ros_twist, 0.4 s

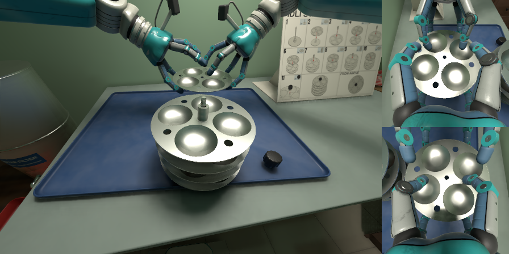R 535 -126 119, 1 60 -80, 71 -57 -42, 85, tips 0 -49 123, 49 0 123, 0 50 123, -50 0 123. L 537 -42 132, -1 -79 -62, -72 -42 55, 114, tips 0 64 123, 63 0 123, 0 -64 123, -64 0 123. Base. Head -6 42. Camera 160 -9 257, 74 -8 -67, -10 -99 0

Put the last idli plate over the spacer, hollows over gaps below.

right_twist: {linear: {x: -0.044, y: 0.008, z: 0.167}, angular: {x: 0.00, y: 0.02, z: 0.02}}
right_gripper: {position: 0.085}
right_thumb: {thumb_x: 0.000, thumb_y: 0.000, thumb_z: 0.000}
right_index: {index_x: 0.000, index_y: 0.000, index_z: 0.000}
right_middle: {middle_x: 0.000, middle_y: 0.000, middle_z: 0.000}
right_ring: {ring_x: 0.000, ring_y: 0.000, ring_z: 0.000}
left_twist: {linear: {x: -0.044, y: 0.009, z: 0.165}, angular: {x: 0.01, y: 0.02, z: 0.02}}
left_gripper: {position: 0.113}
left_thumb: {thumb_x: 0.000, thumb_y: 0.000, thumb_z: 0.000}
left_index: {index_x: 0.000, index_y: 0.000, index_z: 0.000}
left_middle: {middle_x: 0.000, middle_y: 0.000, middle_z: 0.000}
left_ring: {ring_x: 0.000, ring_y: 0.000, ring_z: 0.000}
cmd_vel: {linear: {x: 0.000, y: 0.000}, angular: {z: 0.000}}
head: {pan: 0.00, tilt: 0.00}
